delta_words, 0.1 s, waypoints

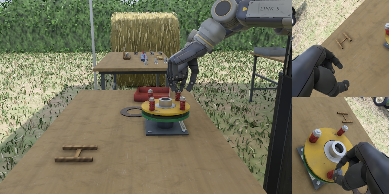R 139 272 1049, 0 100 0, -82 0 -58, 4, tips 16 33 124, 17 59 125, 6 45 64, -10 43 57, -22 41 52. L 104 182 728, 0 100 0, 99 0 -14, 17, tips 15 -24 124, 15 -70 125, 6 -43 74, -10 -40 66, -21 -39 60. Base. Camera 424, 0 28 96, 100 1 0

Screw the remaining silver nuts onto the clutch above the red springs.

R left 2 down 1 away 3 ccw 1 open 2t500498500i500502500m500500501r500500501l500500501 L left 1 away 1 tipaway 0 close 1t500499500i500500500m500500500r500499500l500500500 B500500500
